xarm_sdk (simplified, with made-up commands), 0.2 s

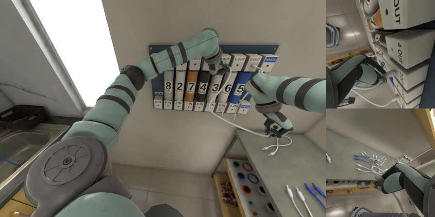R 527 -80 1175, 5 0 -100, -14 -99 0, 0, tips 15 36 103, 14 42 104, 6 38 52. L 652 171 1355, 91 -40 -10, 6 -11 99, 2, tips 8 -31 105, 18 -49 106, 1 -42 107. Base. Head 40 36. Camera 61 50 1510, 61 52 -60, 64 -77 -2
right.set_servo_cartesian([526.8, -80.4, 1174.9, -179.8, -2.9, -8.2])
right.set_gripper_position(0)
right.move_thumb(14.7, 35.7, 103.4)
right.move_index(14.2, 42.4, 104.2)
right.move_middle(5.6, 38.0, 52.4)
left.set_servo_cartesian([651.6, 171.2, 1354.5, 95.6, -4.4, 65.9])
left.set_gripper_position(19)
left.move_thumb(8.4, -31.1, 105.3)
left.move_index(17.7, -49.0, 105.6)
left.move_middle(1.0, -41.9, 107.1)
base.move(0.0, 0.0, 0.0)
head.move(40.0, 36.0)

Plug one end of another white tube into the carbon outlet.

right.set_servo_cartesian([526.8, -80.4, 1174.6, -179.8, -2.8, -8.3])
right.move_thumb(21.9, 57.4, 92.9)
right.move_index(18.9, 21.6, 92.9)
right.move_middle(5.5, 37.4, 53.1)
left.set_servo_cartesian([665.9, 180.5, 1349.1, 95.9, -4.4, 66.8])
left.set_gripper_position(0)
left.move_thumb(14.4, -56.1, 95.3)
left.move_index(16.8, -34.9, 99.5)
left.move_middle(3.9, -31.5, 101.6)
base.move(-0.2, -0.1, 0.0)
head.move(40.0, 36.2)
